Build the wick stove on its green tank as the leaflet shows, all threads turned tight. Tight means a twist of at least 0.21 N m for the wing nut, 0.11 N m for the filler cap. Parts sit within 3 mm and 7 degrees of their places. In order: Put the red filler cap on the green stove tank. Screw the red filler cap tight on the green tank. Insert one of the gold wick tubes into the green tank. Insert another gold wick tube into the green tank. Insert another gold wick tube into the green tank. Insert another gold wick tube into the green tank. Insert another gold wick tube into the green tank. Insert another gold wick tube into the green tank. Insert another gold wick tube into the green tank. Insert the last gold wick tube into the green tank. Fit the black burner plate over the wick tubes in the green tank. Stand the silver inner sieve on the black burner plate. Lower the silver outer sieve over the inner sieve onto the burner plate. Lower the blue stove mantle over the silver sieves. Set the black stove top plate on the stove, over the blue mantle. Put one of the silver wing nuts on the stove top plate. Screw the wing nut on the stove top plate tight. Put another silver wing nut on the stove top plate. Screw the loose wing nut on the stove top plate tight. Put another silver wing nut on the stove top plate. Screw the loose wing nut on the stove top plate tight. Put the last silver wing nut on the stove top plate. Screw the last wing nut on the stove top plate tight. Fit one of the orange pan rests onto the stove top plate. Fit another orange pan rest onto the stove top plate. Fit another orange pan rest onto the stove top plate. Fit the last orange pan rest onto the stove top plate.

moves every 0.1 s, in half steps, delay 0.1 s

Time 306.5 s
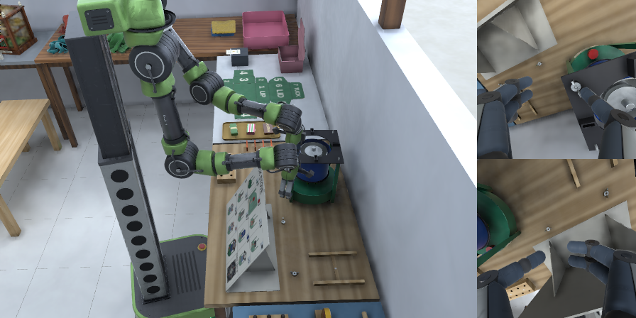C541 R535776521500600500463500407030t500476630i512523631m488523631e443728514 L541767555496600493549508587073t500546646i512455646m488455647e461706590

L500498494
L503498486
L503500480
L500498477
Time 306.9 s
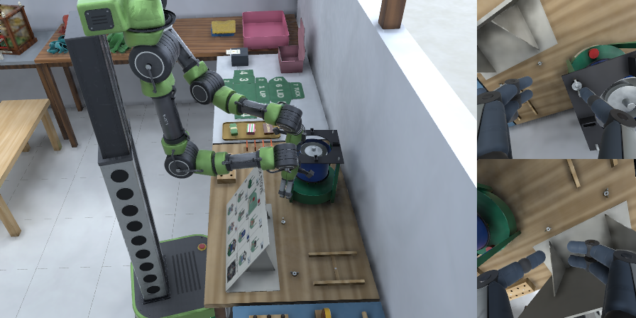C541 R535776521500600500463500407030t500476630i512523631m488523631e443728514 L542767554496600494549508587073t500545646i512455646m488455647e463704588

L496498477
L491498478
L489498479
L483498481m500497500
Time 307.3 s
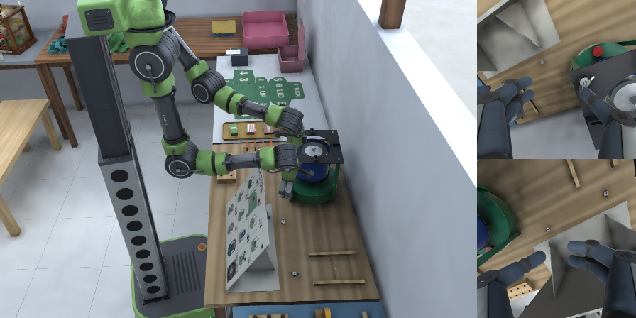C541 R536776521500600500463500407029t500477630i512523631m488523631e443728514 L542768551496600494549507587071t500545646i512455646m488458647e463703587

L481498487m500496500
L477498492
L477498498t500498499m500496499
L475500504t500499499m500499499
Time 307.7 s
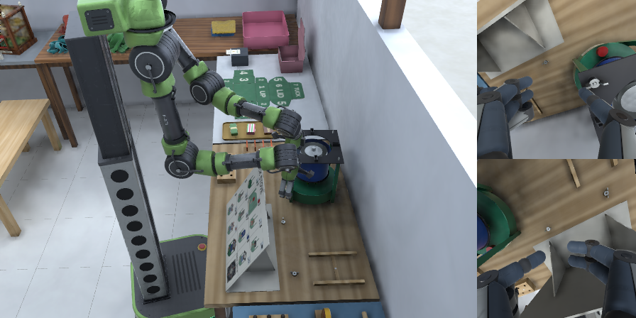C541 R535776521500600501463500407030t500476630i512523631m488523631e443728514 L539767547496600493549508587071t500543646i512455646m488455647e461704586

L478500509t500501500m500501500
L479500511t500502500
L480498514t500503500
L481500517t500503500
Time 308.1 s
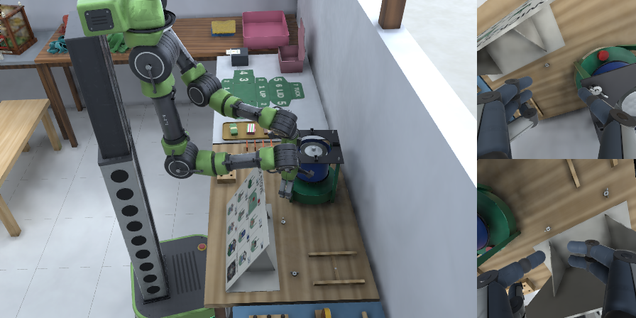C541 R535776521500600500463500407030t500476630i512523631m488523631e443728514 L536767548496600493549508587070t500543645i512455646m488455646e459706587

L486498520
L490500522t500503500
L494500523
L498500523t500503501
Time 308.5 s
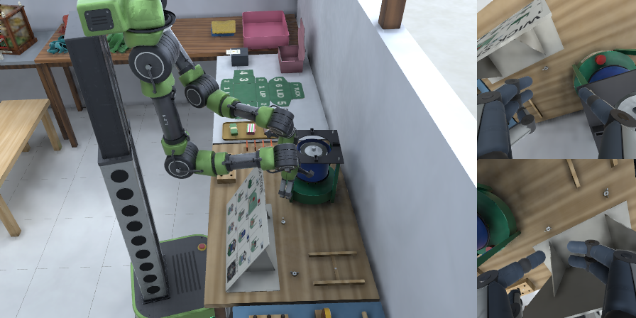C541 R535776521500600500463500407030t500476630i512523631m488523631e443728514 L534768551496600493549508587071t500544645i512455646m488455647e456709590

L502500522t500504501
L507498522
L510498519
L513498516t500504500
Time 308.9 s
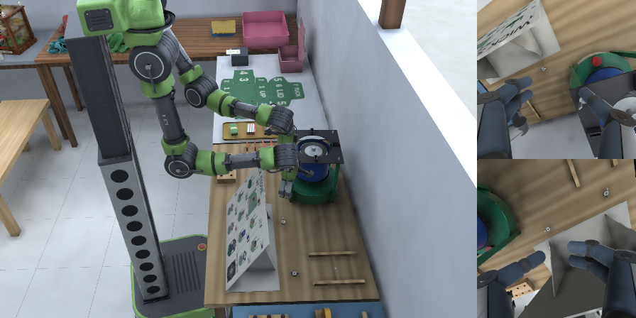C541 R535776521500600500463500407030t500476630i512523631m488523631e443728514 L534768555496600494549508587072t500545646i512455646m488455647e456710591

L517498511
L519498507
L518498502t500503499
L518498498
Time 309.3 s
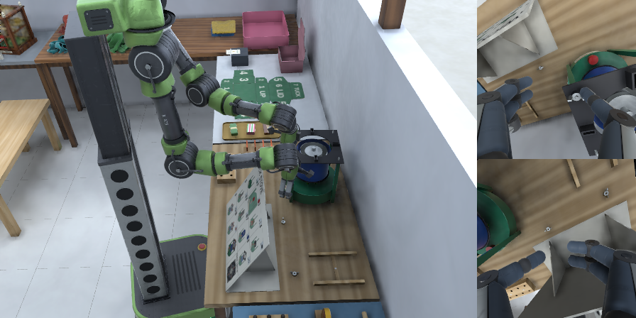C541 R535776521500600500463500407030t500476630i512523631m488523631e443728514 L537768556496600494549508587074t500546646i512455646m488455647e458709591

L518498492
L514498492
L506498496t500499500
L497496501
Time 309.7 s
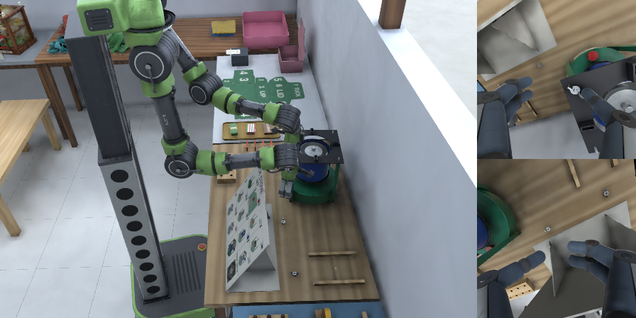C541 R535776521500600500463500407030t500476630i512523631m488523631e443728514 L540768555496600494548508587076t500548645i512455646m488455647e461706590

L494488504
L494480504t500499500i500507492m500506493
L497472503i500513484m500512484
L497472503500498500500i500512485m500512485
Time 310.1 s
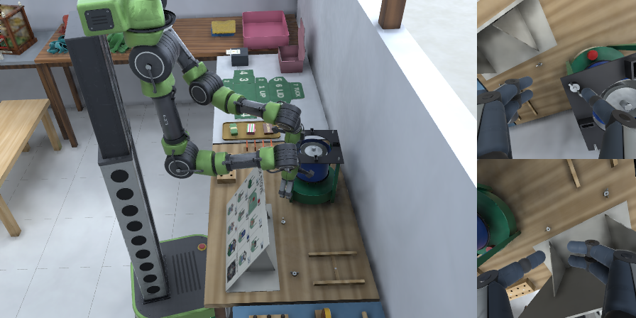C541 R535776521500600500463500407030t500476630i512523631m488523631e443728514 L541766556496600493549508587071t500548645i512460643m488460643e461707590

L500480504503492499500i500510491m500510490
L501492509503482499500t500497501i500498501m500498501
L504500512503472499500t500488500i500502500m500502500
L505506517504462500500t500495497i500506499m500506499
